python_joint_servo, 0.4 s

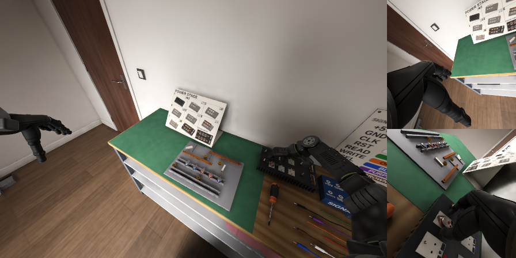R joints 34 60 -36 53 107 -68 -83, 493 -494 66, 0 0 -100, 59 81 0, 19, tips 13 17 105, 13 61 106, 5 36 62, -8 35 54, -18 32 49. L joints 156 85 -129 127 86 -80 42, 425 331 403, 0 0 -100, -100 0 0, 81, tips 13 10 103, 18 -89 104, 3 -90 105, -11 -90 102, -24 -88 86. Torso joints 835. Base. Camera 137 -11 663, 75 -10 -65, -13 -99 0
right.servo_j([0.594, 1.054, -0.629, 0.923, 1.874, -1.191, -1.451])
right.gripper.move(0.019)
right.move_thumb(0.013, 0.017, 0.105)
right.move_index(0.013, 0.061, 0.106)
right.move_middle(0.005, 0.036, 0.062)
right.move_ring(-0.008, 0.035, 0.054)
right.move_little(-0.018, 0.032, 0.049)
left.servo_j([2.719, 1.475, -2.256, 2.217, 1.496, -1.396, 0.732])
left.gripper.move(0.081)
left.move_thumb(0.013, 0.010, 0.103)
left.move_index(0.018, -0.089, 0.104)
left.move_middle(0.003, -0.090, 0.105)
left.move_ring(-0.011, -0.090, 0.102)
left.move_little(-0.024, -0.088, 0.086)
torso.move(0.835)
base.move(0.000, 0.000, 0.000)

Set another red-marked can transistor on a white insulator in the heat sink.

right.servo_j([0.560, 1.164, -0.669, 1.188, 1.902, -1.110, -1.264])
right.gripper.move(0.018)
right.move_thumb(0.013, 0.018, 0.105)
right.move_index(0.013, 0.062, 0.106)
right.move_ring(-0.008, 0.034, 0.055)
right.move_little(-0.018, 0.032, 0.050)
left.servo_j([2.719, 1.476, -2.257, 2.217, 1.495, -1.396, 0.732])
